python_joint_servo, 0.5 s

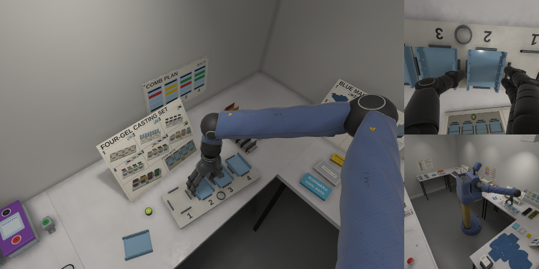R joints 102 54 -121 108 -67 -1 47, 697 -387 61, 0 0 -100, -10 100 0, 83, tips 0 -24 175, 15 81 179, -15 81 179. Torso joints 730. Base. Camera 268 -80 1001, 55 -34 -77, -47 -88 5
arm.servo_j([1.773, 0.943, -2.114, 1.888, -1.176, -0.010, 0.817])
arm.gripper.move(0.083)
arm.move_thumb(0.000, -0.024, 0.175)
arm.move_index(0.015, 0.081, 0.179)
arm.move_middle(-0.015, 0.081, 0.179)
torso.move(0.730)
base.move(0.000, 0.000, 0.000)

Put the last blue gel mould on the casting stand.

arm.servo_j([1.838, 0.850, -2.090, 2.016, -1.215, 0.015, 0.716])
arm.gripper.move(0.140)
arm.move_thumb(0.000, -0.076, 0.176)
arm.move_index(0.015, 0.090, 0.179)
arm.move_middle(-0.015, 0.090, 0.178)
torso.move(0.732)
